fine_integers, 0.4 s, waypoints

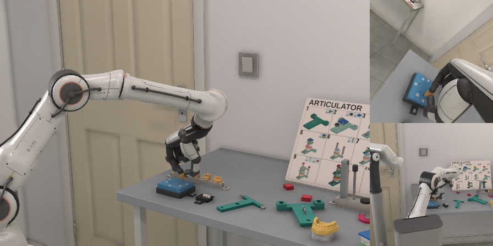R 569 -298 58, 14 -1 -99, 32 95 3, 1, tips 24 49 155, 26 79 157, 9 63 89, -14 61 80, -32 60 72. Base. Camera -1021 -1175 692, 85 47 -25, 47 -88 -2
56931,-29837,5806,4941,29557,141,67,2441,4940,15479,2585,7930,15698,935,6343,8904,-1420,6073,8002,-3166,5963,7239,0,0,0

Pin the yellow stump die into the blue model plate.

56804,-29796,5000,4947,29668,100,98,2520,5517,15262,2665,7418,15449,931,6346,8895,-1443,6028,8061,-3118,5964,7224,-32,2,-1
